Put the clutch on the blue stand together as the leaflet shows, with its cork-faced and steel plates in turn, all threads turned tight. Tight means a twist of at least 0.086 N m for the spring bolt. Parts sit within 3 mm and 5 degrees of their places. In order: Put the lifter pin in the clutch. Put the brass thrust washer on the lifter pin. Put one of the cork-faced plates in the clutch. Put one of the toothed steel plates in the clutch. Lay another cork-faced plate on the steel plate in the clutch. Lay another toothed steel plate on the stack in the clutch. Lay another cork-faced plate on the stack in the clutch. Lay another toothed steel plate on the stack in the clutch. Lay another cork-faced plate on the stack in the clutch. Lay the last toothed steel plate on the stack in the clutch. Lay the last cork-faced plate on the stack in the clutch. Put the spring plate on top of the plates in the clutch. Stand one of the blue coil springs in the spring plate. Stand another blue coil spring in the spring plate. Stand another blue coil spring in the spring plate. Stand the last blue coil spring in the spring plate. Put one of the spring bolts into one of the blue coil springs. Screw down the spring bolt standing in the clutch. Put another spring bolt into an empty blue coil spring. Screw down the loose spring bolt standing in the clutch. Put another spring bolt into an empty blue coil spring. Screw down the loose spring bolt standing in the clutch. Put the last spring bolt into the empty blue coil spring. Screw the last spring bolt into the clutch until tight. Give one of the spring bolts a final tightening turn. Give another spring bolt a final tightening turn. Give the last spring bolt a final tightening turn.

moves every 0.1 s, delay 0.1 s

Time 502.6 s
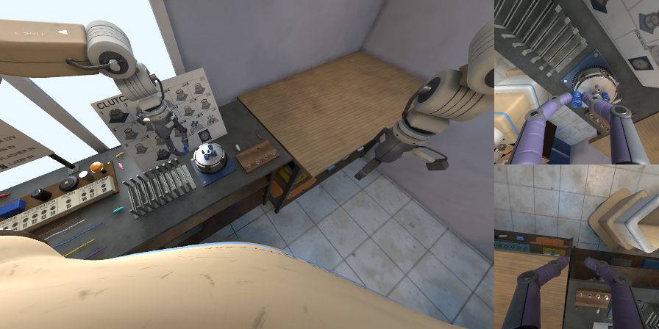C557 R585597308501600499420500440024t500479646i500520647e623516275 L452613343521598495514502599012t500515646i500485646e402526309 E508557

L513519520501500489500
L506518508
L502511501
hold
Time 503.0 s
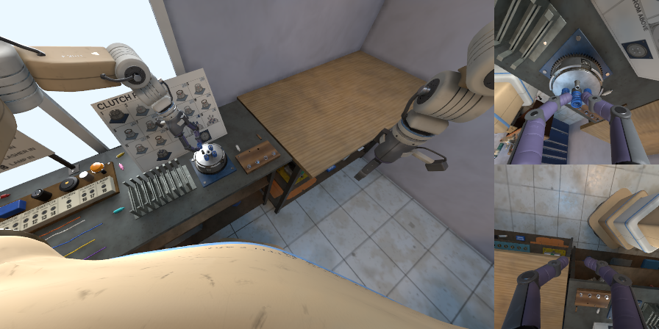C557 R585597308501600499420500440024t500479646i500520647e623516275 L457622351534594495514500599012t500515646i500485646e405533311 E508557

hold
hold
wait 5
L500500499
L501501499
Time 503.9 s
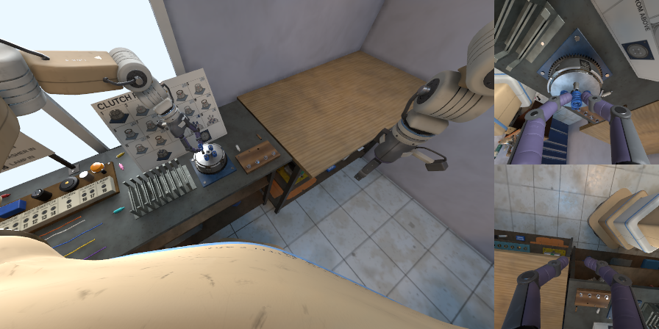C557 R585597308501600499420500440024t500479646i500520647e623516275 L457622351534594496514500599012t500515646i500485646e405533311 E508557

L501504499
L500506499
L499508499
L500509498
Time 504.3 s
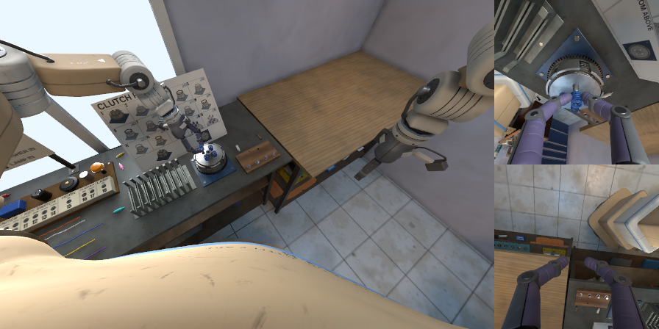C557 R585597308501600499420500440024t500479646i500520647e623516275 L457624351534594495514500599012t500515646i500485646e406535311 E508557

L500510498
L500509499
hold
hold
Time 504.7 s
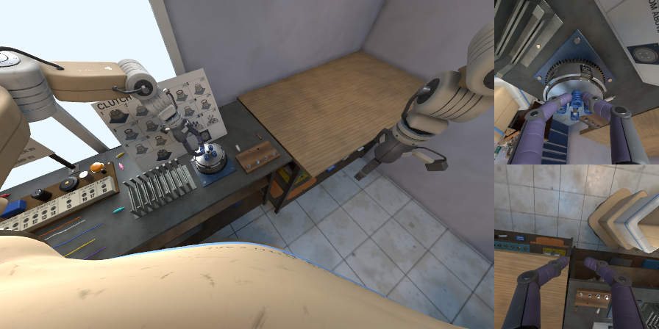C557 R585597308501600499420500440024t500479646i500520647e623516275 L457629351534594495514500599012t500515646i500485646e407537312 E508557

hold
hold
L500499499t500497499i500504499
Lt500499500i500501500
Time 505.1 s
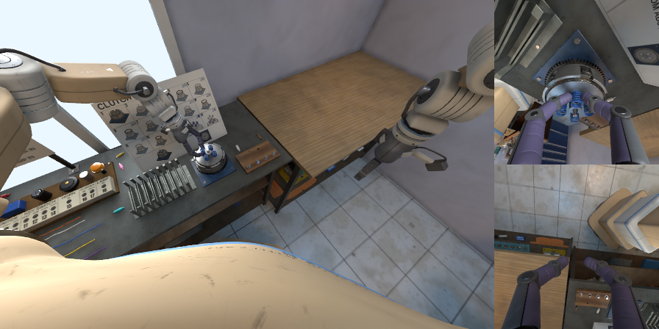C557 R585597308501600499420500440024t500479646i500520647e623516275 L457629351534594496514500599012t500515646i500485646e407537312 E508557

Lt500501500i500499500
Lt500503500i500497500
Lt500505500i500496500
hold
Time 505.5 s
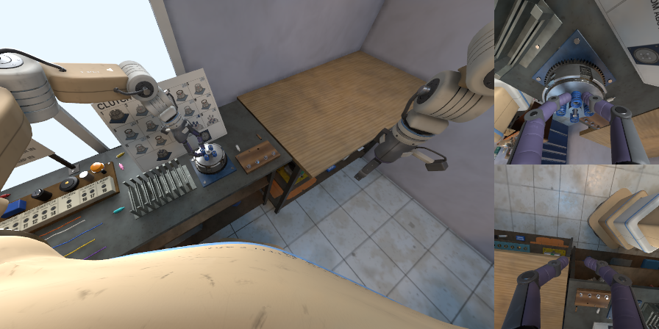C557 R585597308501600499420500440024t500479646i500520647e623516275 L457629351534594496514500599016t500517646i500483647e407537312 E508557

Li500497500
hold
L500497498
L500487498
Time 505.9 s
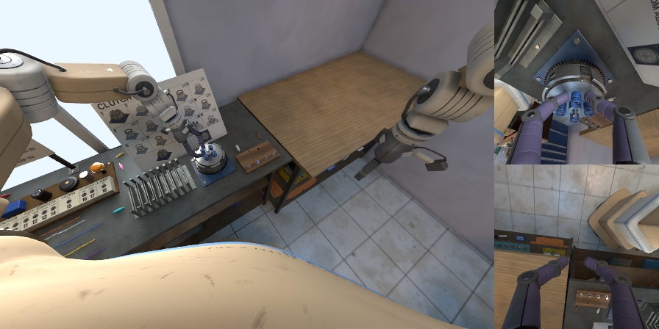C557 R585597308501600499420500440024t500479646i500520647e623516275 L457629351534594496514500599023t500520646i500480647e406537312 E508557

L499475496500500501500
L498466483500500507500
L498463468501500514500
L497465459502500519500
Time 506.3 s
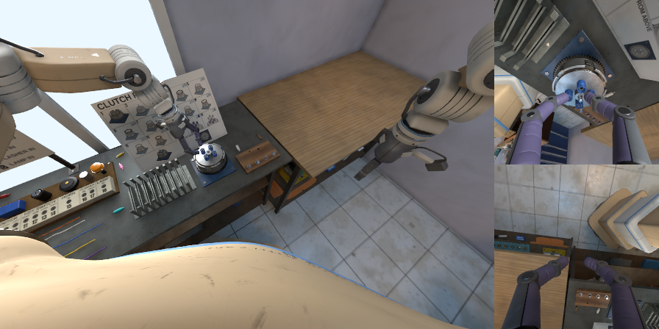C557 R585597308501600499420500440024t500479646i500520647e623516275 L456617344525597497514500599023t500520646i500480647e403528310 E508557

L497471458502500520500e514470502
L497479467501500516500e519473503
L497485477501500512500e518476502
L498492487
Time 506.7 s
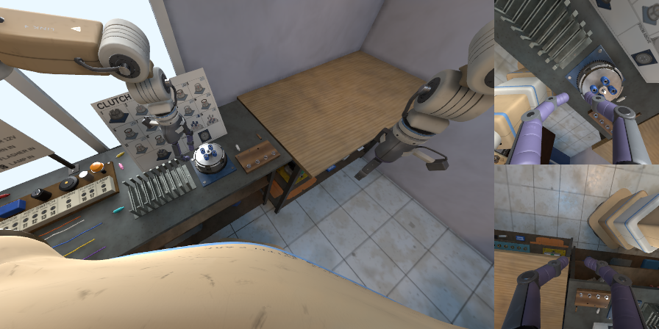C557 R585597308501600499420500440024t500479646i500520647e623516275 L454607331502600501514499599023t500520646i500480647e408516310 E508557

L499497494
hold
hold
hold
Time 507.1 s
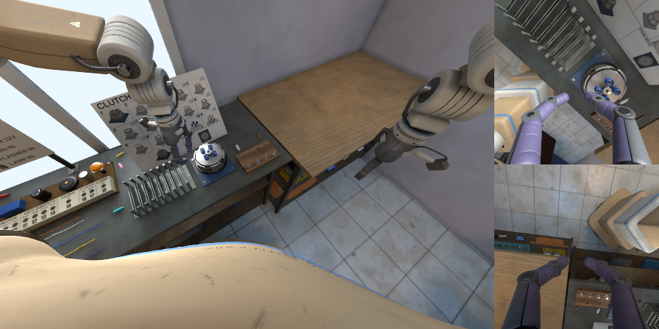C557 R585597308501600499420500440024t500479646i500520647e623516275 L454606330500600500514500599023t500520646i500480647e409515310 E508557

B500501506
B501502518
L499499499 B501503530
B501504542
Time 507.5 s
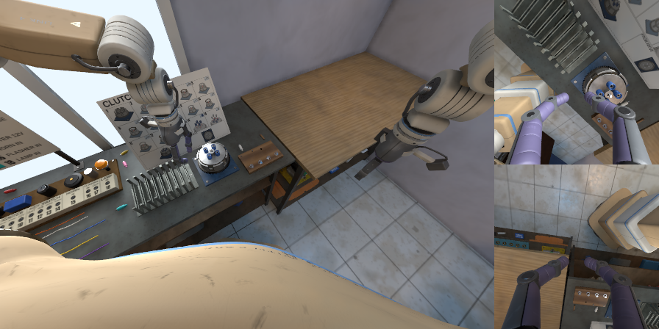C557 R585597308500600499420500440024t500479646i500520647e622516275 L454606330500600500514500599023t500520646i500480647e408515310 E508557

B501506552
B502507561
B502508568
B502508574
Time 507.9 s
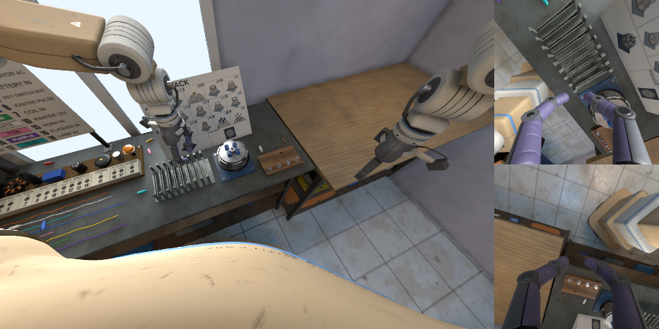C557 R585597308501600499420500440024t500479646i500520647e624516272 L454606330500600500514500599023t500520646i500480647e411515312 E508557

B502509578
B502509579
B502508577
B502508573
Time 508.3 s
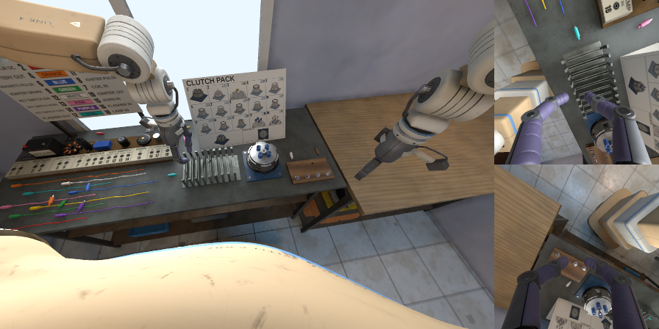C557 R585597308501600499420500440024t500479646i500520647e623516275 L454606330500600500514500599023t500520646i500480647e409515310 E508557

B501508567
B501507559
B501506552
B501504539
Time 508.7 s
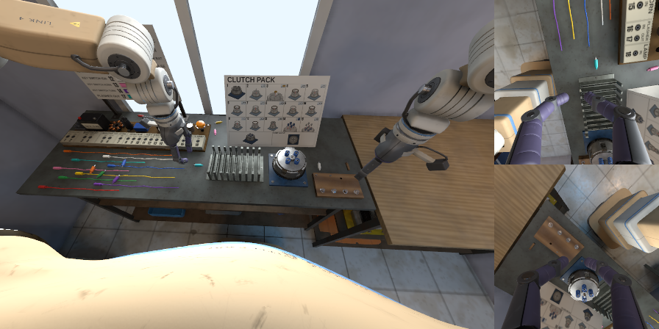C557 R585597308501600499420500440024t500479646i500520647e624516273 L454606330500600500514500599023t500520646i500480647e411515312 E508557

B501503528
B501502516
hold
hold
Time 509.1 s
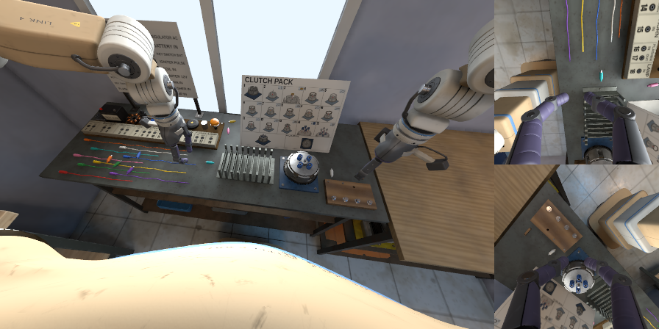C557 R585597308501600499420500440024t500479646i500520647e623516275 L454606330500600500514500599023t500520646i500480647e409515310 E508557

hold
R501513499500492500500t500502499i500496499e497501503 B500500500
R501529500500482500500t500506498i500491497e499512505
R502545501501472500500t500502500i500497499e500526507
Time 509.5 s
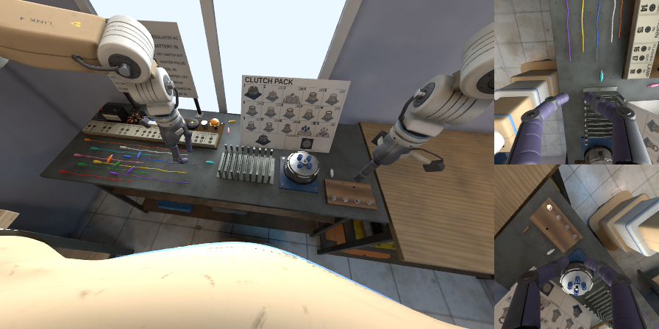C557 R585603309501600499428500431018t500481645i500516646e622518276 L454606330500600500514500599023t500520646i500480647e409515310 E508557

R503557501501465501500t500504499i500494498e498533508
R503561500501463501500t500498501i500504501e496533508
R503555500501467501500i500504502
R502542499502474500500
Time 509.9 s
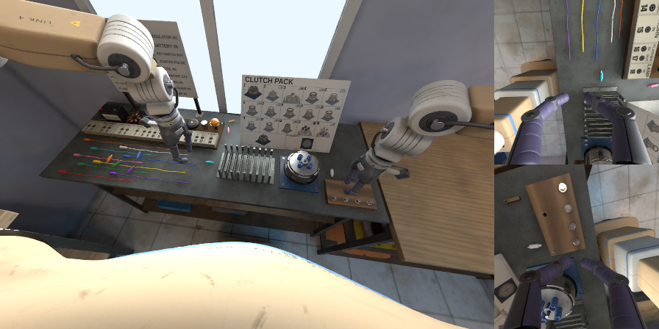C557 R586628309500600499471499404017t500482645i500516646e621531279 L454606330500600500514500599023t500520646i500480647e408515310 E508557

R502528499502482500500i500502501
R501513499501491500500
R500504499501497500500
hold
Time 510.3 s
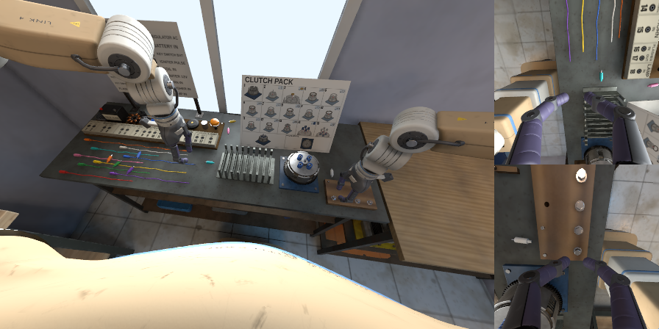C557 R587636309500600500487500401020t500482646i500518647e620536280 L454606330500600500514500599023t500520646i500480647e409515310 E508557

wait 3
R499498499
hold
R499498500
hold
hold
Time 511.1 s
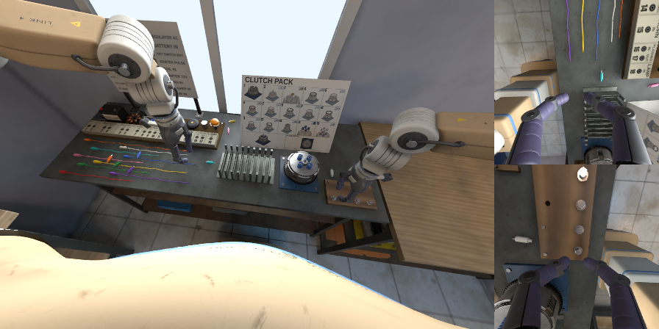C557 R587636310500600500487500401020t500482646i500518647e620536280 L454606330500600500514500599023t500520646i500480647e409515310 E508557

hold
R500509497
R500520496500501500500
R500523496
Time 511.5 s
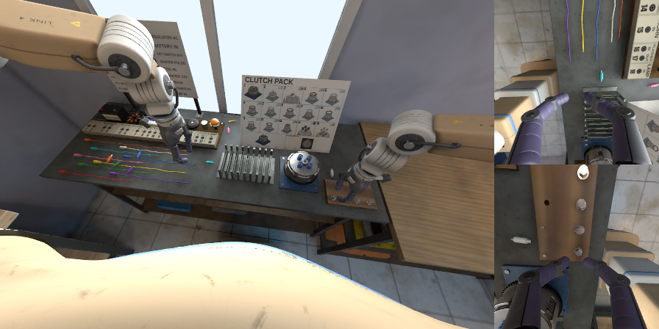C557 R587640309500600500487500401020t500482646i500518647e620539280 L454606330500600500514500599023t500520646i500480647e409515310 E508557

R499518498t500504500i500495500
R500511499
Rt500504500i500495500
Rt500504500i500495500
